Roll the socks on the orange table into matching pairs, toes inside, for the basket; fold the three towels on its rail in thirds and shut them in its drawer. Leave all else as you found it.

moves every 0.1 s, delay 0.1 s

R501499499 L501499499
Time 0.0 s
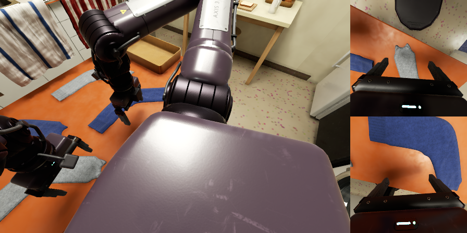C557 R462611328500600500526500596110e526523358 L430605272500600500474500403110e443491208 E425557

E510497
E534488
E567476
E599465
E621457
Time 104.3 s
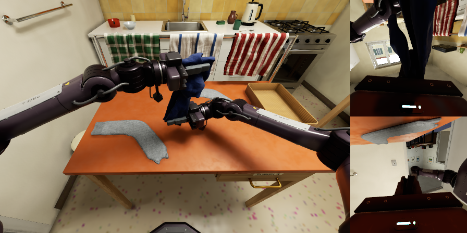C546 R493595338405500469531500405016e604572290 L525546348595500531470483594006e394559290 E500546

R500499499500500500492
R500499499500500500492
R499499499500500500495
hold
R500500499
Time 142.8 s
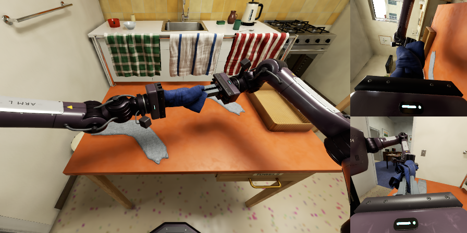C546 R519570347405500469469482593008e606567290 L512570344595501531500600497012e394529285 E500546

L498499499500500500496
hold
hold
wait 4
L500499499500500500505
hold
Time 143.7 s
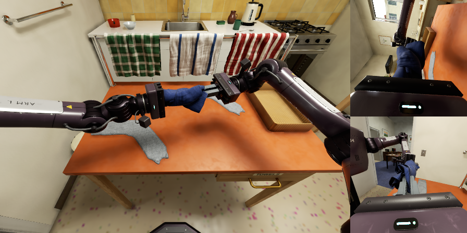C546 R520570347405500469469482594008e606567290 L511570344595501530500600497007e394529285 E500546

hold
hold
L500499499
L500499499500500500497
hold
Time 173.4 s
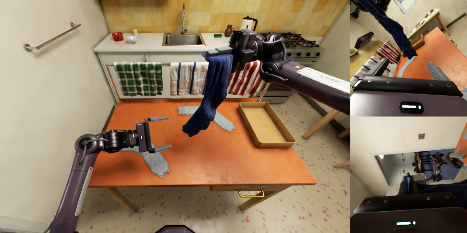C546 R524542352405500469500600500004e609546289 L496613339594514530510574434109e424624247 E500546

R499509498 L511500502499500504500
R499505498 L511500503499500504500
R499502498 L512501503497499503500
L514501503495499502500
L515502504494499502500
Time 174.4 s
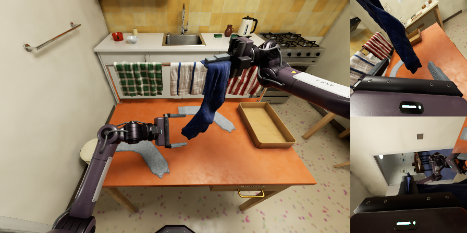C546 R524546352405500469500600500004e608547289 L513617344591529530504564423109e431623257 E500546

R499499498 L523507507495498502500
L521507506495498502500
L512503503
L503500500
hold
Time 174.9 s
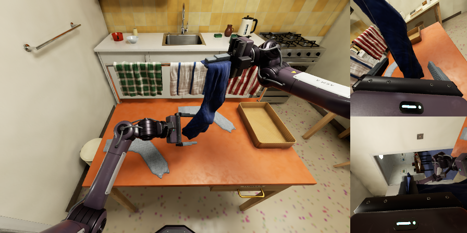C546 R524546352405500469500600500004e608547289 L523620348589534529504558418109e437622262 E500546

hold
hold
hold
hold
hold
L498499499
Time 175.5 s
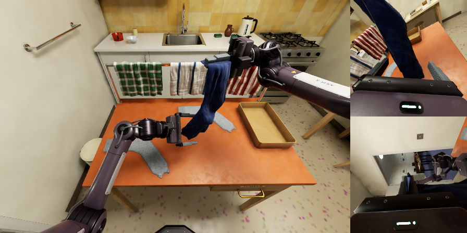C546 R524546352405500469500600500004e608547289 L523620348589534529504558419109e437622262 E500546

hold
hold
hold
L499499499500500500485
hold
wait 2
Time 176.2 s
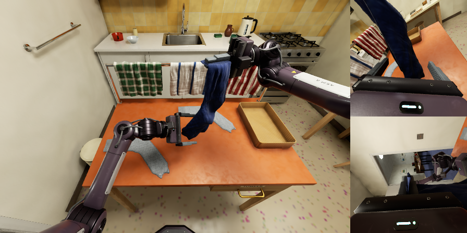C546 R524546352405500469500600500004e608547289 L523620348589534529504558419109e437622262 E500546

hold
hold
L499499498500500500485
hold
L499500499
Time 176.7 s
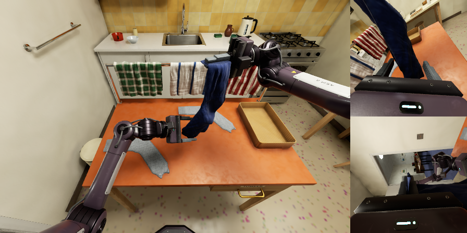C546 R524546352405500469500600500004e608547289 L523620348589534529504558419079e437622262 E500546

L499500499500500500484
hold
hold
hold
L499499499500500500484
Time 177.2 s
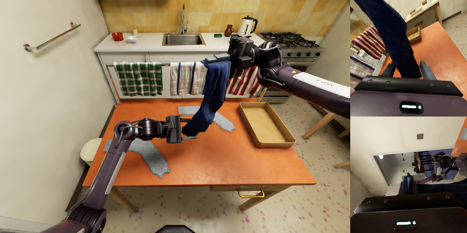C546 R524546352405500469500600500004e608547289 L523620348589535529504558418063e437622262 E500546

hold
hold
hold
L499499499500500499485
hold
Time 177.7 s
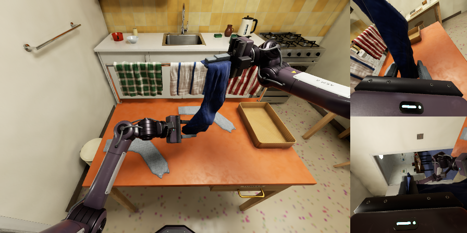C546 R524546352405500469500600500004e608547289 L523620348589535529504558418040e437622262 E500546

L499499498500500500497
hold
hold
L499499499500500500486
hold
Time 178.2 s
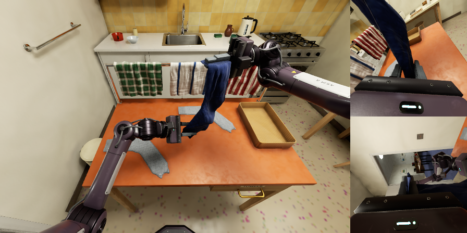C546 R524546352405500469500600500004e608547289 L523620348589534529504557418023e437622262 E500546

L499499499500500500497
hold
L499500499500500500493
L499500499501500500493
L499499499
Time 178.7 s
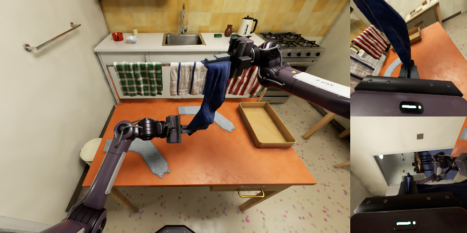C546 R524546352405500469500600500004e608547289 L523620348589535529504557418005e437622263 E500546

hold
hold
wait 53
R495500496 L502497500504501498500
R491500493 L505496500508502495500
R489500492 L507495500509503495500
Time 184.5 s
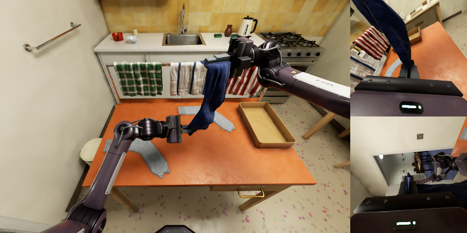C546 R523546352405500469500600500004e608547289 L524619348590533529504560420005e437622262 E500546

R490501492 L507495501510502495500
R490501493 L507495502510502495500
R491501493 L506496501510502495500
R491501494 L505495501511501495500
R491501494 L505496500510501495500
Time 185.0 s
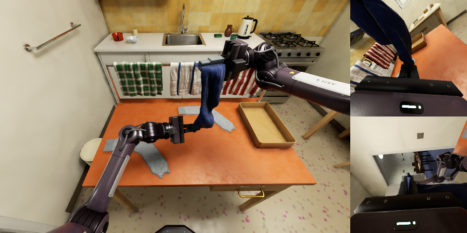C546 R519547349405500469500600500004e609543288 L528617349594518530507573432005e439623260 E500546

R492500494 L504495500510501495500
R494500495 L503495500510500495500
R495501496 L502495499510500495500
L501495499511500496500
R498500498 L500496499514500500500
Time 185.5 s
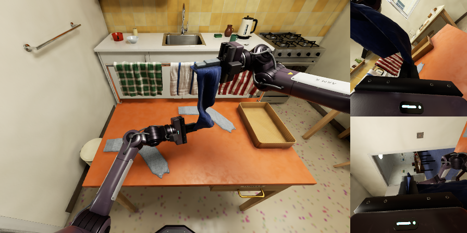C546 R516548347405500469500600500004e608541288 L531615350595504531514584448005e441624258 E500546

R498500498 L499497499516500504500
R498500498 L498496499517500505500
R498500498 L498497499518500506500
R499501498 L499497499518500506500
R499501498 L499496499517500505500
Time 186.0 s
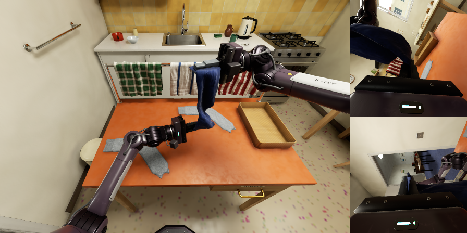C546 R515548347405500469500600500004e608541288 L531614350595500531508596475005e438623259 E500546

L499497499517500505500
R499500498 L499497499518500506500
R498501498 L499496499518500506500
L499496498517500506500
R498500498 L499497499517500505500
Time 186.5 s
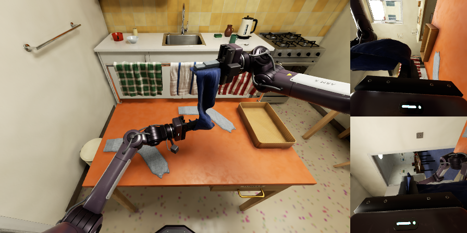C546 R515549347405500469500600500004e608541288 L531612350595500531497600509005e434622261 E500546

R499500498 L499497499517500505500
R499501498 L499497499518500506500
L499497498518500506500
R499500498 L499497498517500506500
R499500498 L499496499517500505500
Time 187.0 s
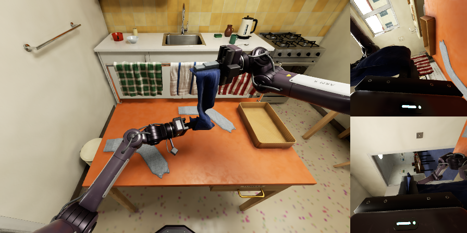C546 R515550347405500469500600500004e608542288 L531611350595500531487590541005e430621262 E500546

L499497499518500505500
R498501498 L498497499518500506500
L499496499517500506500
L499496499517500505500
R499500498 L499497499517500505500
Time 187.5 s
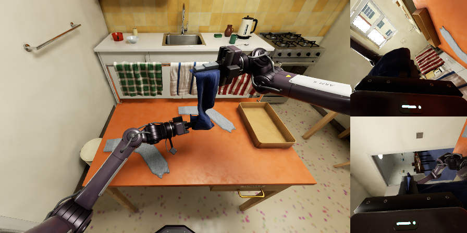C546 R515550347405500469500600500004e608542288 L531610350595500531478570568005e426619264 E500546

L499497498518500506500
R499500498 L499496498518500506500
R499500498 L499496499517500505500
R499501498 L499497499517500505500
L499497499517500506500
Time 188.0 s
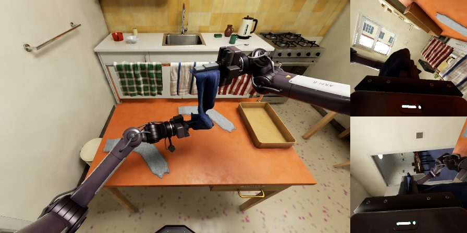C546 R515551346405500469500600500004e608542288 L531608350595500531472541587005e423617266 E500546

L499497499518500506500
R499500498 L499496499518500505500
L499496498517500505500
L499496498517500506500
R498500498 L499496499518500506500
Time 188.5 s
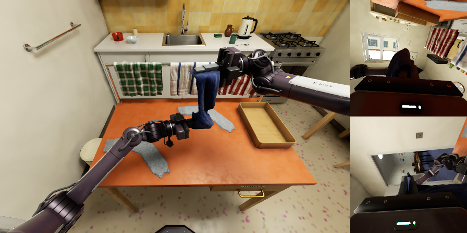C546 R516551346405500469500600500004e609542288 L531607350595500531469507595005e420615268 E500546

L499497499517500505500
L499498499510500503500
hold
hold
hold
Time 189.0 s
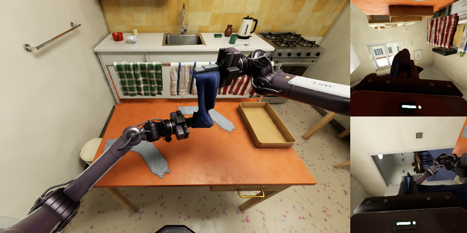C546 R515551346405500469500600500004e608542288 L531606350595500530470483594005e417614269 E500546

hold
R497499497500500501500 L499498499508500502500
R496500496 L499498499515500504500
R495500496 L499497499518499505500
R495499496 L499497498518499506500
R495499495 L499498499517500506500
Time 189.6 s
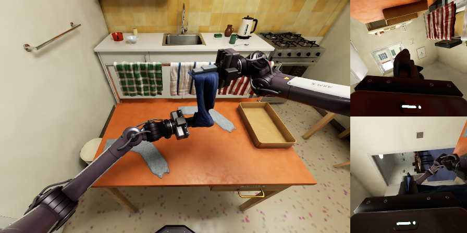C546 R514552346405499469499600500004e608542288 L531605350595499531471461588005e416612270 E500546

R496500495 L500498499517500506500
R496500496 L500497499517500505500
R497500497 L499497499517500505500
R497500497 L499498498517500506500
L499497498518500506500
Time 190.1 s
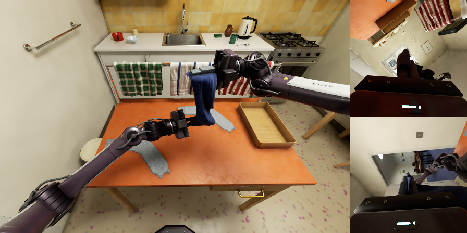C546 R512552344405500469500600500004e608541288 L531604350595500531477432570005e413610272 E500546

L499497499518500506500
R499500498 L499498499517500505500
L500498499517500505500
R499500498 L500498499518500506500
R499500498 L499497499518500506500
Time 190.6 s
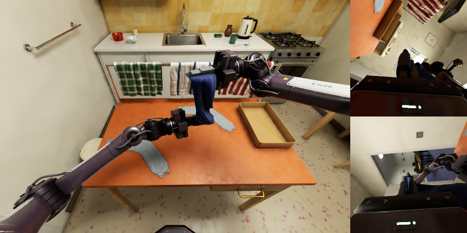C546 R512552344405500469500600500004e608540288 L531603350595500531486411543005e411607274 E500546

R499500498 L499497498517500505500
R499500498 L499497498517500505500
R499501498 L499498498518500506500
L499497499518500506500
R499500498 L500497499517500505500
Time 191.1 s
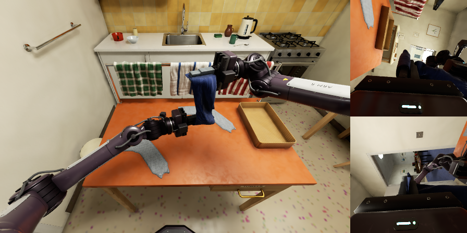C546 R512553344405500469500600500004e608541288 L531602350595500531496401511005e409604276 E500546

R499500498 L499498499517500505500
R499500498 L499498499518500506500
R499501498 L499497499518500506500
L500498498517500505500
L499498499517500505500
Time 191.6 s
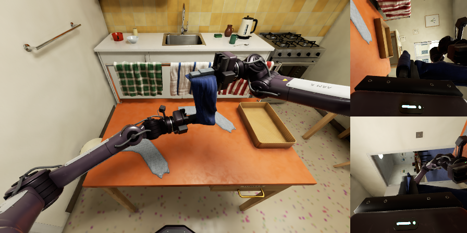C546 R512554344405500469500600500004e608541288 L531601350595500531507403478005e407601278 E500546

R499500498 L499498499518500506500
R499501499 L499498499518500506500
L499497499517499505500
R499500498 L500498498517500505500
R499501498 L500498499518500506500
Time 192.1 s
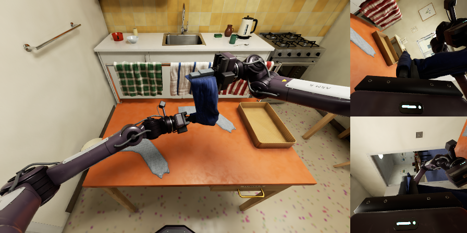C546 R512554344405500469500600500004e608541288 L531601350595500531517417447005e405599280 E500546

R499501498 L499498499518500506500
R499501498 L499498499517500505500
L499497499517500505500
R499501498 L499497498517500506500
L500498498518500506500
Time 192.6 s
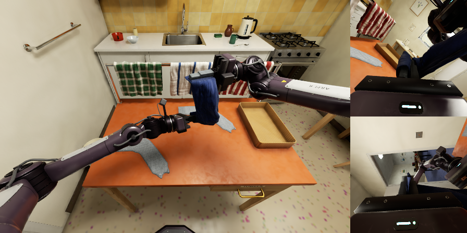C546 R512555344405500469500600500004e608541289 L531599350595500531525441423005e404596281 E500546

R499501498 L500498499518500505500
L499497499518500505500
R500501498 L499498498517500506500
R499501498 L499498499517500506500
R499501498 L499498499518500506500
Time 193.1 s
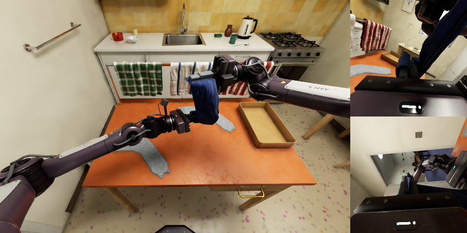C546 R512556344405500469500600500004e608541289 L531599350595500531529473408005e403593283 E500546

R499501498 L500498499518500505500
L500497499516500505500
R499500499 L500499498510500503500
L499499498
R499499498
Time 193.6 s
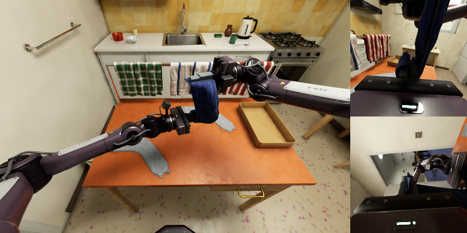C546 R512557344405500469500600500004e608542289 L531598350595500531531500405005e402590284 E500546

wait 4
L500499498
hold
hold
hold
R499500499 L500499499507500503500
R499500500 L500498499514500506500
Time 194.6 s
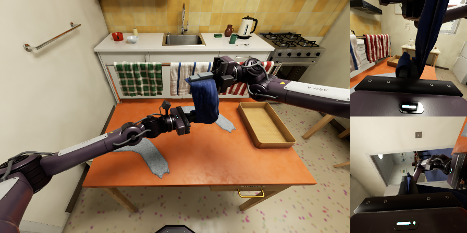C546 R512557344405500469500600500004e608542289 L531598350595500531531501405005e402590284 E500546

R499501500 L499497500517500506500
R498501501 L499498500517500505500
R498501501 L499498499516500505500
R498502501 L499497499516500505500
R499502502 L499497499516500505500
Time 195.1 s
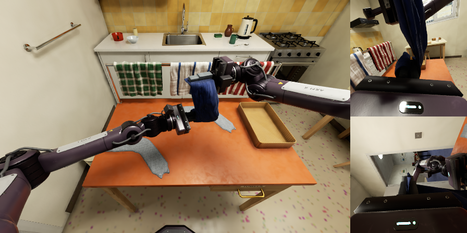C546 R512558346405500469500600500004e607543290 L531597350595500531529533410005e402587286 E500546

R499502502 L499498498516500505500
R498502502 L500497499517500505500
R498503502 L500497499516500505500
R498503503 L499497499516500505500
R498503503 L499498499516500506497
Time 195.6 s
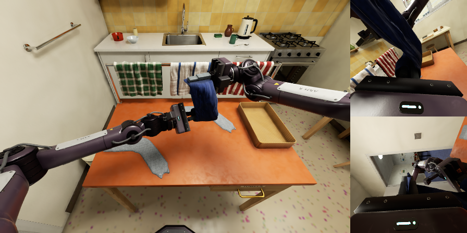C546 R512560348405500469500600500004e606545291 L531596350595500531524562425005e401585287 E500546

R498503503 L499498498516500505500
R498503503 L500496498515500505500
R498503504500500499500 L500497498515500505500e501492505
R498504505 L500497499515500505510
R497505505499500500500 L500496499515500504504e502478512
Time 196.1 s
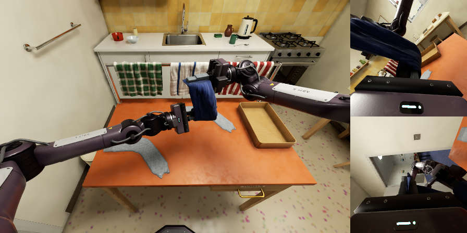C546 R511562351405500469500600500004e604547293 L531595350595501531517583447004e401581289 E500546

R497505506 L500497498514500504505e504462519
R498506507 L500497499515500505500e508457520
R498506506500500500500 L500497499515500505500e513457519
R497507506 L499497499515500505505e518456518
R497507507500500499500 L499498498514500505507e523456517
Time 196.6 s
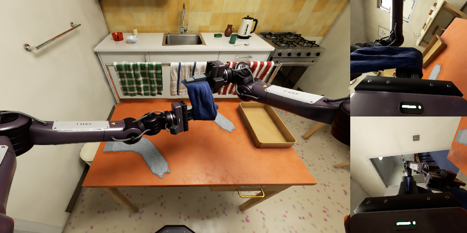C546 R510565355405500469500600498004e600552296 L531594350595500531509596472007e403562297 E500546

R497509506499500499500 L500499498514500505500e528459515
R498509506 L499499499514500505500e532463513
R498511507497500499500 L499500499509500503500
R497513509494500498500 L499499499e509495503
R495517509493500498500
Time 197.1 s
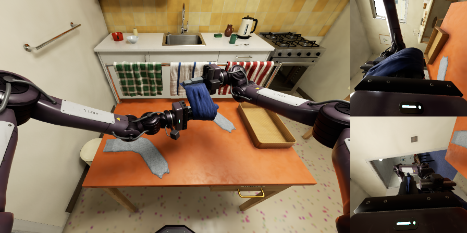C546 R509571360405500469502600494004e595557299 L531593350595501531501600494013e415542303 E500546

R495519509494501498500
R496521509494501498500
R498522508493500497500 L500500498
R498522505493500497500
R498520502493500497500
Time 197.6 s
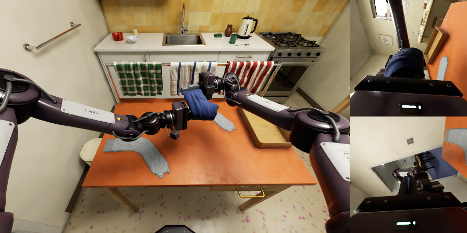C546 R507583366405500469506598480004e588566302 L531593350595500531502600494013e416541303 E500546

R499519499488500496500
R500518496484500495500
R501518494483500494500
R502519493483500494500
R503518492482500494500
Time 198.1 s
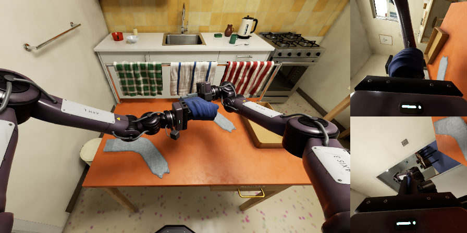C546 R508594366405500469514588456004e586572301 L531593350595500531502600494013e416541303 E500546

R503516491482500494500
R503514490482500494500
R503512489482500494500
R503510489483500494500
R503508489483500494500
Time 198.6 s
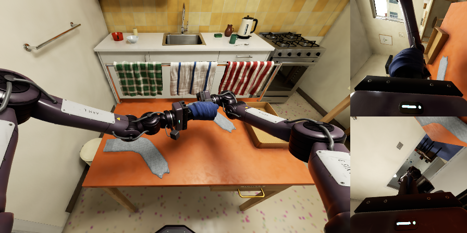C546 R509602361405500469523566429004e590573299 L531593350595500531502600493013e416541303 E500546

R503507488483500494500
R503507487483500494500
R504506486483500494500
R505505485483500494500
R504504484483500494500
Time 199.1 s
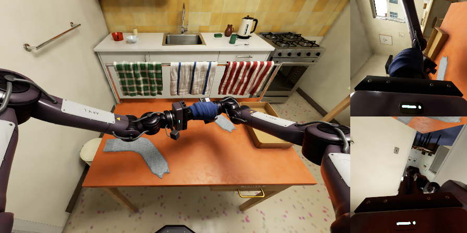C546 R512607355405500469529537411004e596572296 L531593350595501531502600493013e416541303 E500546

R504503485484500495500
R502501490490500497500
hold
hold
hold
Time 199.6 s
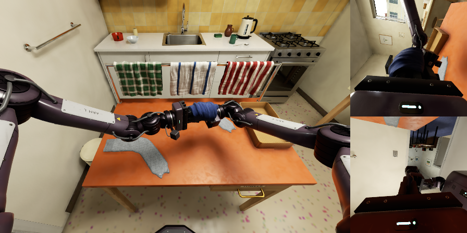C546 R513608351405500469530518406004e601570293 L531593350595501531502600493013e416541304 E500546

hold
R500499498
hold
hold
R499501499499500499510
R499503499498500499526
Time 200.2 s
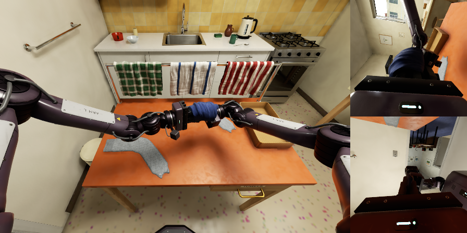C546 R513608351405500469530518406004e601570293 L531593350595501531502600493013e416541304 E500546

R500503498498500499500
R500503498498500500540
R501503499498500500500
R502502500498500499537
R508502502498500497500
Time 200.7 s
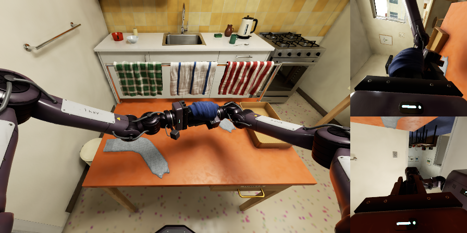C546 R514610351405500469531514406038e600572293 L531593350595500531502600494013e416541304 E500546

R515503503497500495516
R525502506496500495500
R533503508495500495509
R534503508495500494500
R532501507496500493507
